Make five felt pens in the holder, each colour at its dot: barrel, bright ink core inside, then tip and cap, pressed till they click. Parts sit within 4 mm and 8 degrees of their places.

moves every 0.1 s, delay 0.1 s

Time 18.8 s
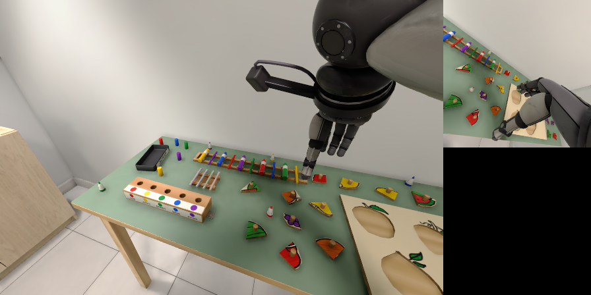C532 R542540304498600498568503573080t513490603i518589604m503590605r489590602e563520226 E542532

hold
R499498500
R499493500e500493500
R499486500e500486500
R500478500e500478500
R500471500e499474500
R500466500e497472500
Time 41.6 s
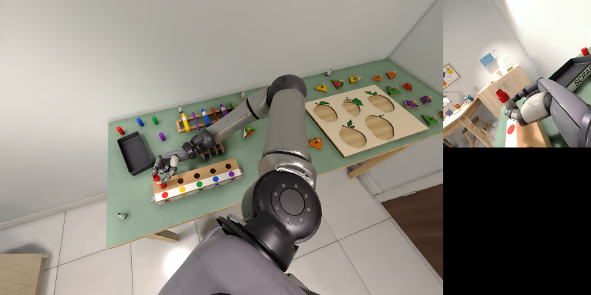C558 R456622297475511404403498525006t513525604i513551605m505537555r492535548e544571332 E452558

R500509499518500495500
R499508499516500496500
R499506499512500497500
hold
R500502499
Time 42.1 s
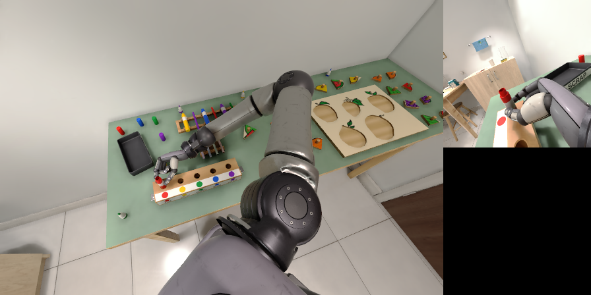C558 R456626297475533409403499526006t513525604i513551605m505537555r492535548e546568331 E452558

hold
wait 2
Rt501504499i501496499
Rt500501500i500499500
Rt500499500i500501500
Rt500498500i500502500
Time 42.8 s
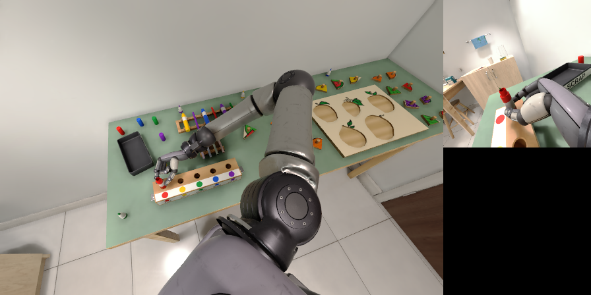C558 R456627297475534409403499526007t513524604i513552605m505537555r492535548e546568331 E452558

Rt500497500i500503500
Rt500496500i500504500
Rt500498500i499505500m500500502r500499502
Rt500499500m500500504r500499504
R500498500t500497500i499504500m500500504r500499505
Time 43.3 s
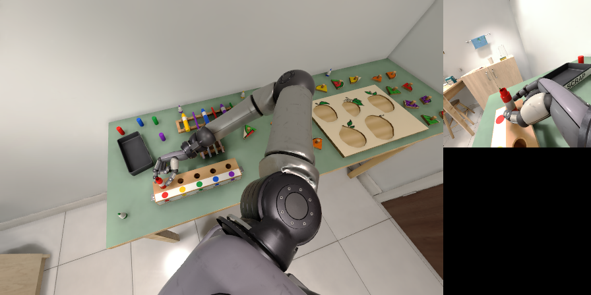C558 R456627297475534409403499526013t512521604i513558605m505537557r492534550e546568331 E452558

R501491506t500496500i500504500m500500504r500500504
R503483514501502498500m500499503r500500503e509487496
R506478523501508491500m500500502e521482491
R507478529501516483500m500500502e534483485
R507481533501523478500e536484482
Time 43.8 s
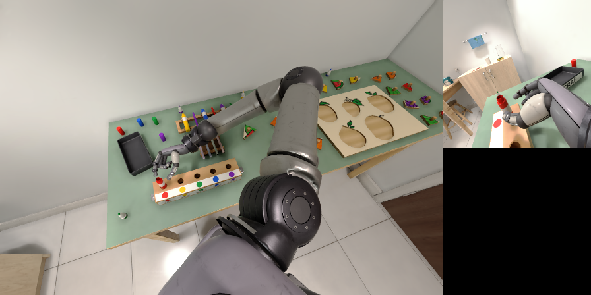C558 R457622303472537411406506532019t512517604i513562605m505536562r492534555e552564329 E452558

R505484534501526475500e525473484
R504486535501528474500e505451486
R504487538501531471500
R506489542501534469500
R506491544502535467500
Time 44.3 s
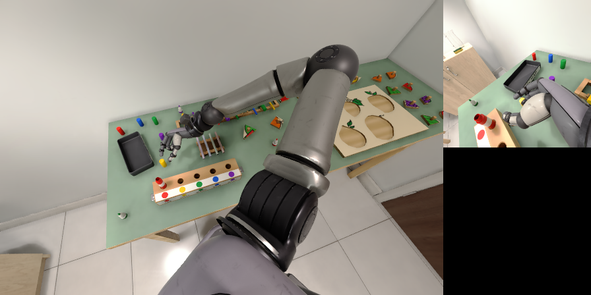C558 R459617318456551426434537565019t512517604i513562605m505536562r492534555e553543322 E452558

R506493544502535467500
R504494543502535466500
R503496542502535466500
R502497541502535466500
R501498540502534466500
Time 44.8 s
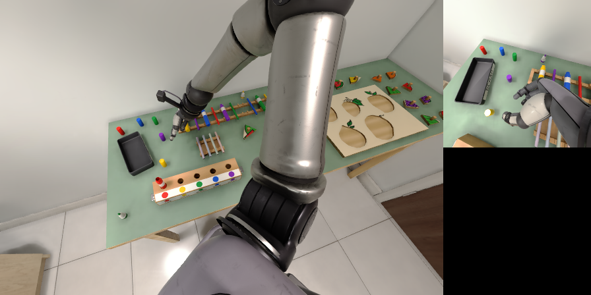C558 R462616337455574450494554584019t512517604i513562605m505536562r492534555e519514306 E452558

R500499540502534467500
R500500539502534467500e402527461
R499502539502534467500e415543474
R499503538502534466500e431554491
R499506537502534466500e448561508
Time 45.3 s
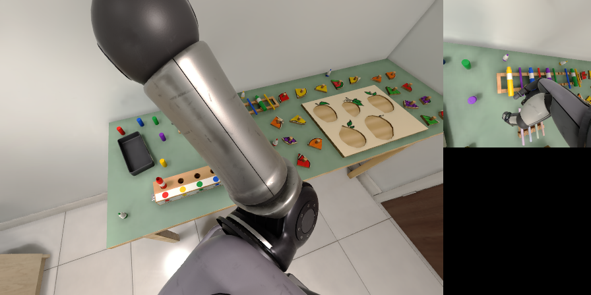C558 R463617355475591468556541572019t512517604i513562605m505536562r492534555e480524292 E452558

R499509535502534466500e462567522
R499512533502533467500
R499515528502530470500
R500518520502523477500
R501517512502516485500
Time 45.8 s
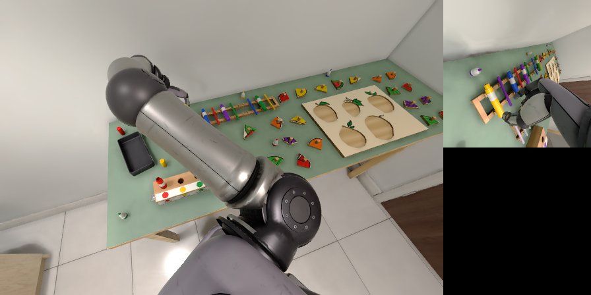C558 R464622368504596474592507539019t512517604i513562605m505536562r492534555e470552304 E452558

R501511505501508492500
R500505501
hold
hold
hold
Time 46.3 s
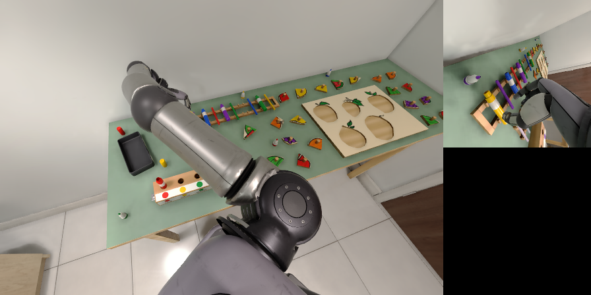C558 R464626369509596474595500532019t512517604i513562605m505536562r492534555e471560308 E452558

hold
hold
hold
R501498498
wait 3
R500508499
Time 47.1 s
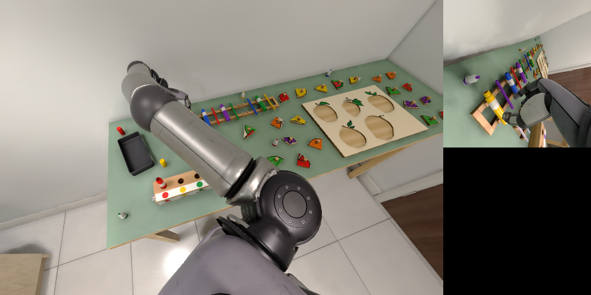C558 R465626369509596474595500532019t512517604i513562605m505536562r492534555e471560308 E452558

R500517498t500503500i500497500
R500525498i501496499m500500499
R500525498i500497500m500501500
R500522499t500503500i500497500
R500518499t500501500i499500500
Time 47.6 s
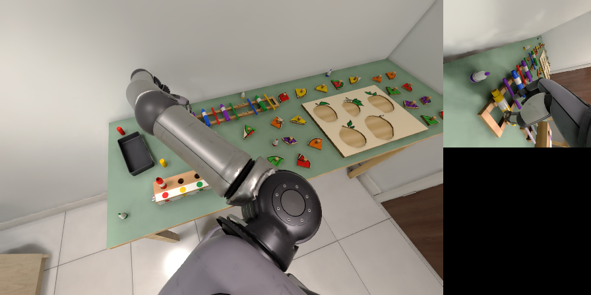C558 R465634369509596474595500532014t512520604i513558605m506537562r492534555e471565309 E452558

R500512499t500503500i500497500m500500499
Rt500499500i500501500m499500500
hold
Rt500503500i500496500m500500501
Ri500496500
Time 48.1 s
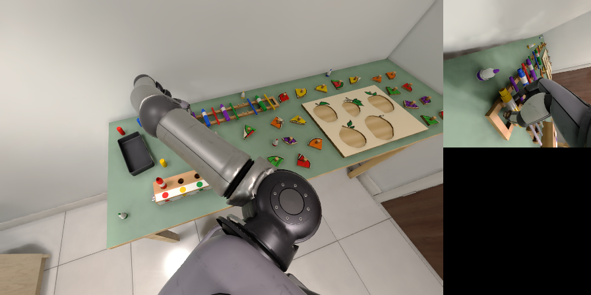C558 R464637369509596474595500532013t512521604i513557605m505537562r492534555e472567310 E452558

Ri500495500
Rt500504500i500495500
Ri500495500
Rt500499500i500499500
Rt501504499i501495498m500500498r500500499
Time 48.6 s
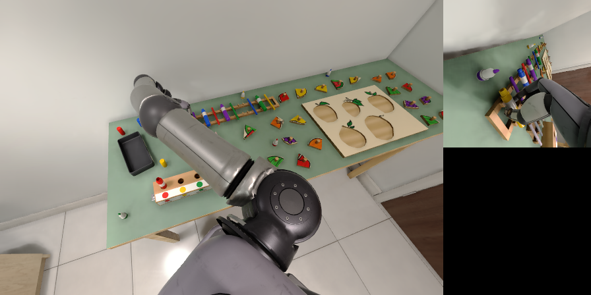C558 R464637369509596474595500532007t513524604i513552606m505537563r492534555e472567310 E452558

Rt501506499i501494498m500500497r500500497
Rt501508498i501493498
Rm500500497
Rt500507498r500500498
Rm500500497r500500498
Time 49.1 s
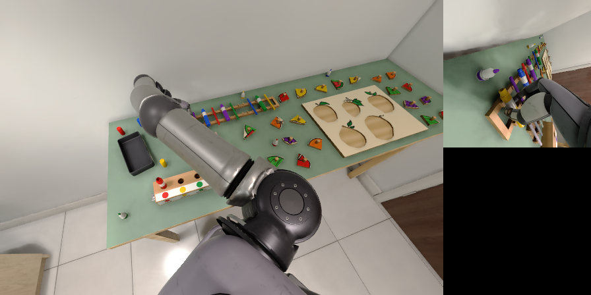C558 R464637369509596474595500532006t513525604i513551605m505537558r492534551e472567310 E452558

Rr500500498
hold
Rm500500498r499501499
R500493499
R500483499
R501469496499497503500
R502455491498491509500
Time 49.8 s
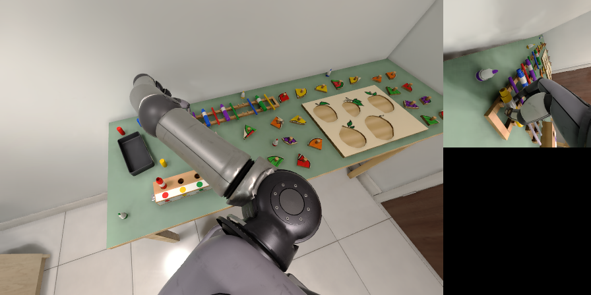C558 R464635369509596474595500532006t512525604i513551605m506537555r491535549e471564309 E452558

R503449484495483516500
R504450477493475523500
R505458471492469527500
R505467467491467529500
R505475465491466530500
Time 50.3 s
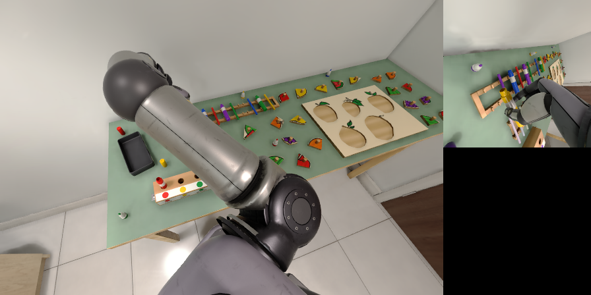C558 R465617362492594466578527557006t512525604i513551605m506537555r491535549e475533297 E452558

R505480463490466530500
R505484463490466530500
R504488462490466530500
R503491461491466531500
R502493461491466531500
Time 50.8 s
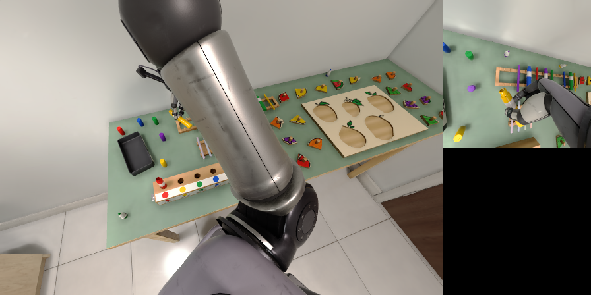C558 R466609347475581446527559576006t512525604i513551605m506537555r491535549e501514298 E452558

R502494461491466531500
R502496461491465531500
R501498461490465531500
R501500461490465531500
R501501462490466530500
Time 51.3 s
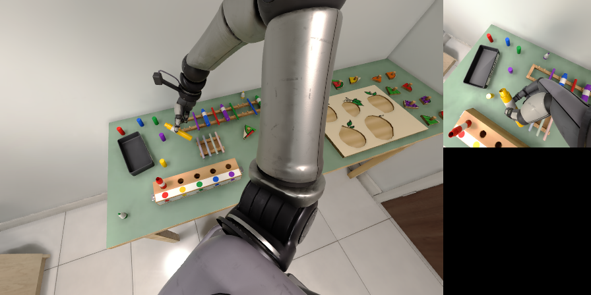C558 R467607330475561425463566565006t512525604i513551605m506537555r491535549e532519311 E452558

R500502462491466531500
R500504462491466531500
R500505462490466531500
R500507463490467530500
R500508464490467530500
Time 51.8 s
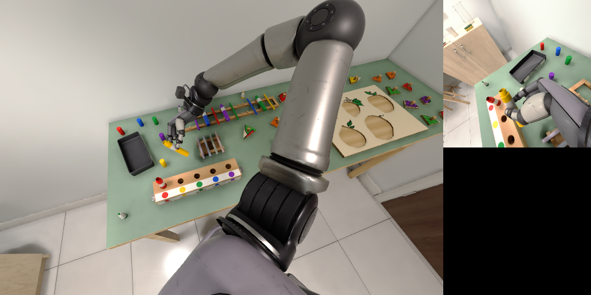C558 R467608314494543410415545527006t512525604i513551605m506537555r491535549e546540324 E452558

R499511467491467530500
R499513469491468529500
R499515475492473525500
R499517481494479519500
R499515488496487513500
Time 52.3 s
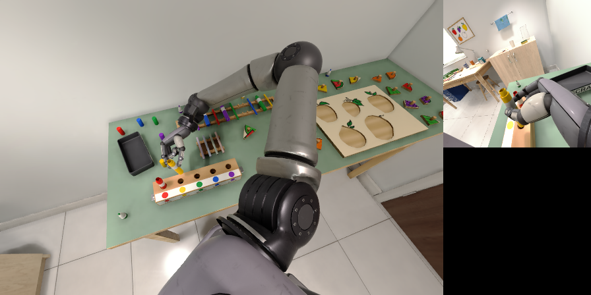C558 R468613302519534408402508482006t512525604i513551605m506537555r491535549e538555331 E452558

hold
Rt502506498r500500499
hold
hold
R500500499
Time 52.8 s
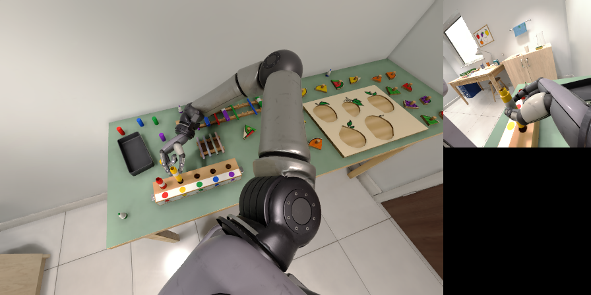C558 R468616300524534409403499474006t513525604i513551605m506537555r491535549e535557332 E452558

hold
hold
R500500499
hold
Rt500506499
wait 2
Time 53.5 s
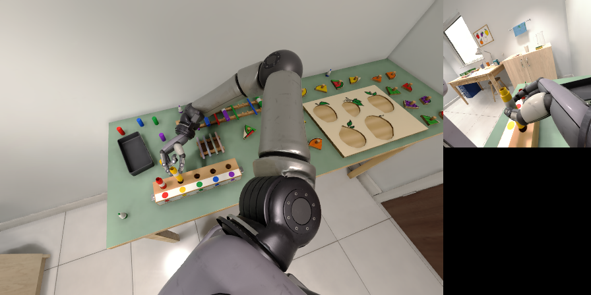C558 R468616300524534409403500474006t513525604i513551605m506537555r491535548e535557332 E452558

R500502500497500501500
R500505500494500501500
R500507500493500501500
R500509500495500501500
R500509500
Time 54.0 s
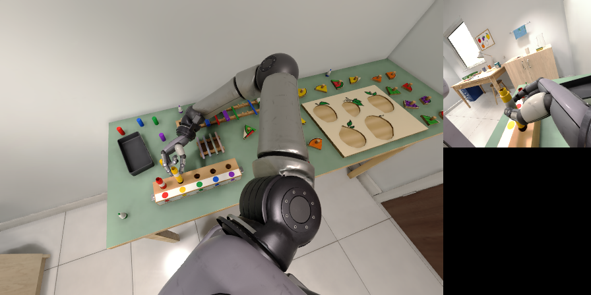C558 R468618300524528407403497474006t513525604i513551605m506537555r491535548e533560333 E452558

R500509499
R500506499
hold
hold
hold
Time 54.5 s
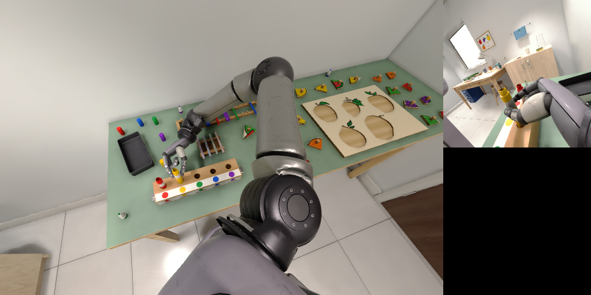C558 R468620300524528407403496474006t513525604i513551605m506537555r491535548e532562333 E452558

R499506499
R499511499
R499515499
R500514499
R500513499
R500511499
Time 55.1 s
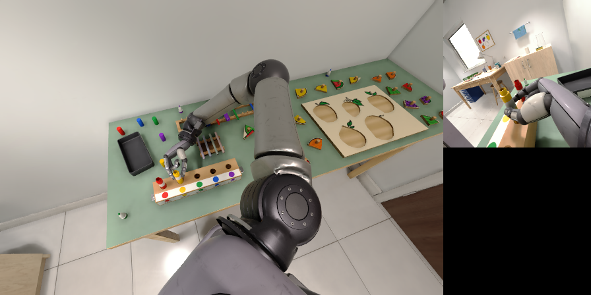C558 R468625300524528407403496474006t513525604i513551605m506537555r491535548e530564334 E452558

R500508499
hold
Rt499506498
R500500499
hold
hold
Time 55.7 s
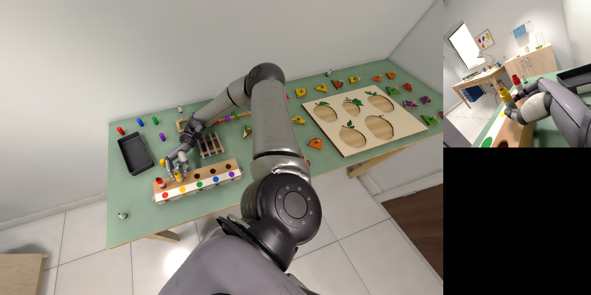C558 R468627301524528407403496474006t513525604i513551605m506537555r491535548e529565334 E452558

Rt500503499i501497499
Rt500500501i500499500
Rt500499500i500502500
Rt500497500i500503500
Rt500496500i500504500
hold
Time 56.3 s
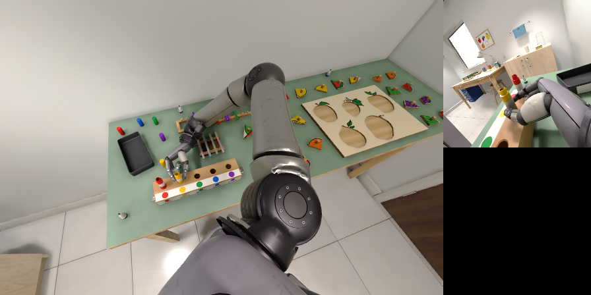C558 R468628301524528407403496474010t513523604i513554605m506537555r491535548e529565334 E452558

Rt500499500i500504500m500500502r500499503
Rm500500505r500499505
Rm500500505
Rt500499500m500500504r500500504
R499495503t500496500i500503500m500500503
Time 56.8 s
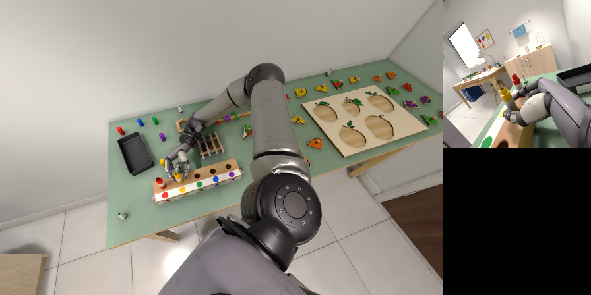C558 R468628300524528407403496474014t513521604i513558605m506537560r491534553e529565334 E452558

R497488510
R500480521501504496500
R506474533503512489500
R517473543505521482500
R527475549507528476500
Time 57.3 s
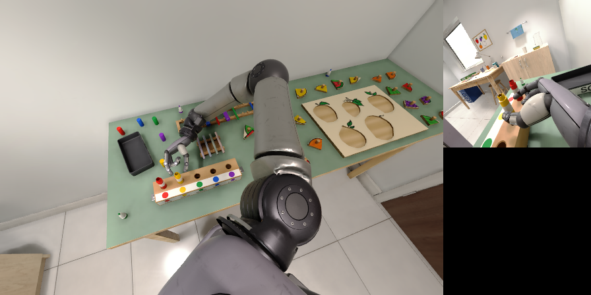C558 R469622308519528406402503481019t513517604i513561605m506537562r491534555e536560333 E452558

R534480549508531473500
R535485545507531474500
R534488542507529475500e541475476
R536490543507530474500e516453476
R541491546508532472500e492433475
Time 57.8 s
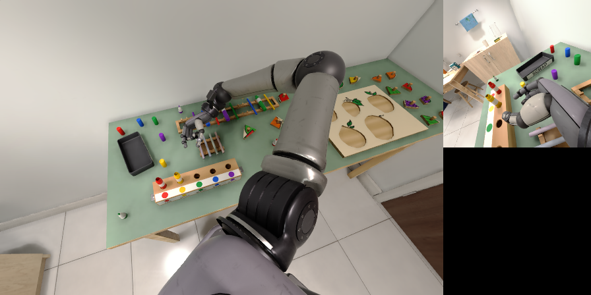C558 R481615327491535407410537523019t513517604i513561605m506537562r491534555e556550324 E452558

R546491549509534470500e475426473
R549491550509535469500e461431474
R549492551510535469500e449442477
R548493550510534469500e445455482
R547495549510534469500e447469486
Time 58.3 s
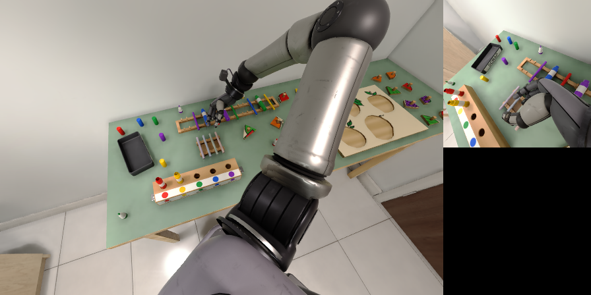C558 R499613347467554422452562563019t513517604i513561605m506537562r491534555e542524314 E452558

R547496548509534469500
R546498547509534469500
R546499546509534470500
R544500545509534469500
R543502544509534469500
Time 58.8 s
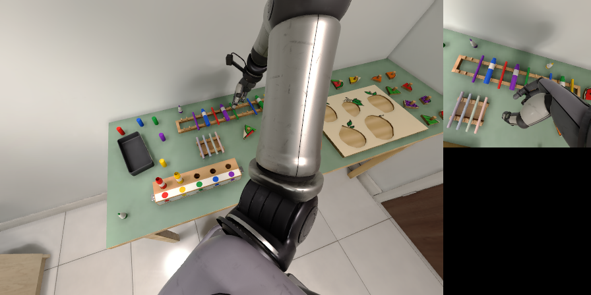C558 R518613367464577447515560578019t513517604i513561605m506537562r491534555e522520313 E452558

R542504543509534469500
R541507543509534469500
R540510541509534469500
R538513540509534470500
R534518536509533471500
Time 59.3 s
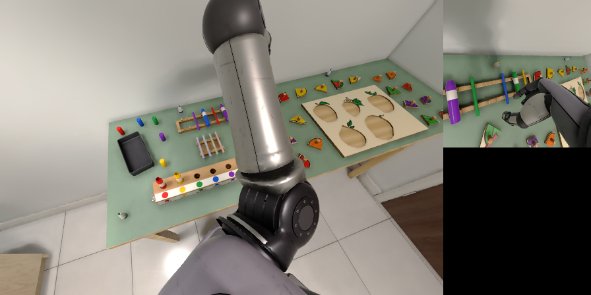C558 R536615386482594471571533562019t513517604i513561605m506537562r491534555e502536321 E452558

R529522531509531473500
R521524521507524478500
R514523513505516485500
R507516506
hold
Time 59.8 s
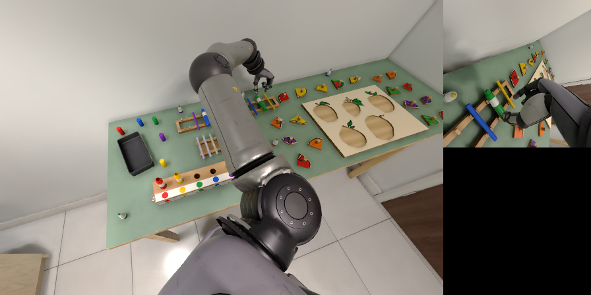C558 R547624397505598483594502534019t513517604i513561605m506537562r491534555e497559327 E452558

hold
R500500499
hold
hold
R500508498
R501517498t500503500i500497500
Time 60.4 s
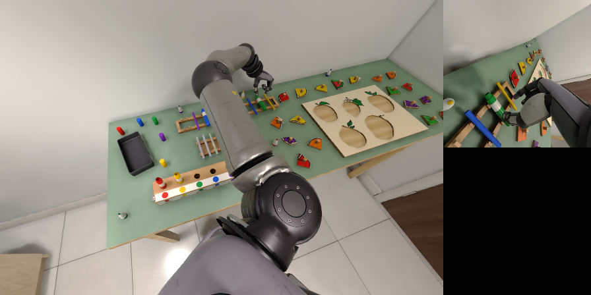C558 R548626397506598483595500533019t513517604i513561605m506537562r491534555e498560328 E452558

R501524498t500505499i500496499m500500499
R500525499t500502500i500498500m499500500
R500522499t500503500i500497500
R500518499t500500501i500500501m500500501
R500511499t500503500i500497499m501500500
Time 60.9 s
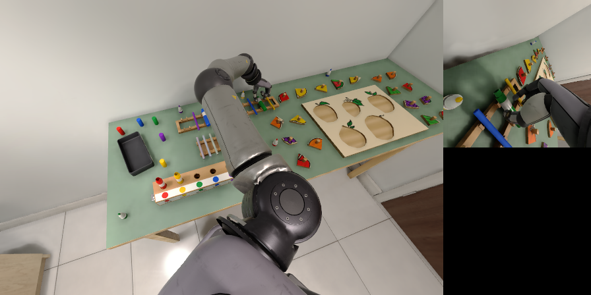C558 R548636397506598483595500533013t513521604i513558605m505537562r491534555e499566329 E452558

Rt499499500i499501500
R500501499
Rt500503500i500497500m499500500
Ri500495500
Rt500505500i500495500
